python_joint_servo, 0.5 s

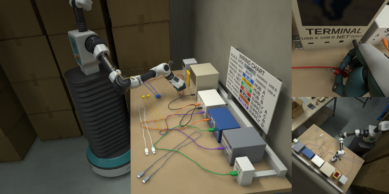R joints -8 57 104 28 -66 89, 439 -521 892, 25 24 -94, 45 -89 -11, 2, tips 18 33 106, 19 55 108, 7 45 62, -10 43 56, -22 42 51. Torso joints 370. Base. Camera -416 -1487 1658, 43 73 -53, 83 -56 -10
arm.servo_j([-0.134, 0.997, 1.809, 0.486, -1.145, 1.547])
arm.gripper.move(0.002)
arm.move_thumb(0.018, 0.033, 0.106)
arm.move_index(0.019, 0.055, 0.108)
arm.move_middle(0.007, 0.045, 0.062)
arm.move_ring(-0.010, 0.043, 0.056)
arm.move_little(-0.022, 0.042, 0.051)
torso.move(0.370)
base.move(0.000, 0.000, 0.000)

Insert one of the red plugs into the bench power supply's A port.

arm.servo_j([-0.143, 1.064, 1.720, 0.460, -1.341, 2.004])
arm.gripper.move(0.000)
arm.move_thumb(0.018, 0.036, 0.104)
arm.move_index(0.020, 0.048, 0.105)
arm.move_middle(0.007, 0.044, 0.063)
arm.move_ring(-0.011, 0.043, 0.056)
arm.move_little(-0.022, 0.041, 0.050)
